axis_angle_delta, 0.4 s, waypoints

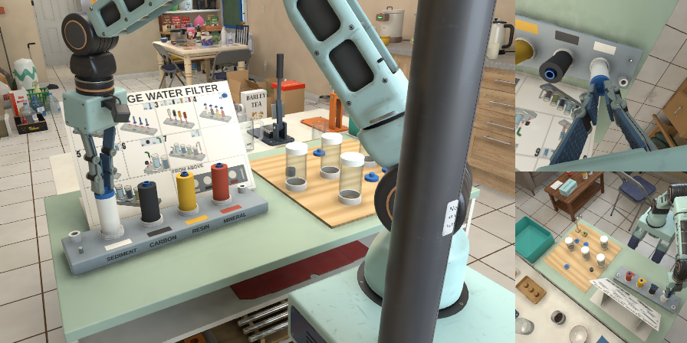R 500 338 151, 12 8 -99, -57 82 -1, 12. Base. Camera -300 415 483, 81 -43 -39, -47 -88 -2

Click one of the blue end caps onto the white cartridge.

position: 0.0 0.0 0.8; rotation: -0.69 0.72 0.00 0.5; gripper: 0.0
